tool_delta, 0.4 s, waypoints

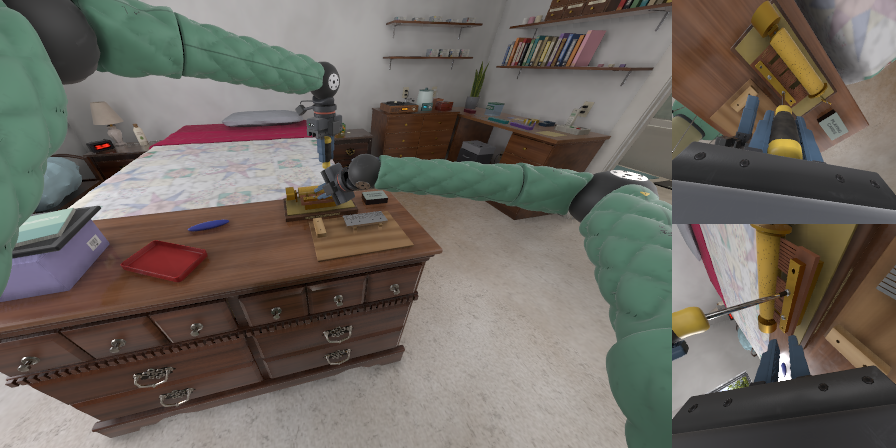R -53 348 659, -61 58 54, 44 82 -38, 14. L -32 249 722, 1 100 0, 65 0 76, 29. Base. Head -6 35. Camera 462, 0 58 81, 100 0 0

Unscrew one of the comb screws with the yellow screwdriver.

R500500500 L499500505500501420471 B500500500
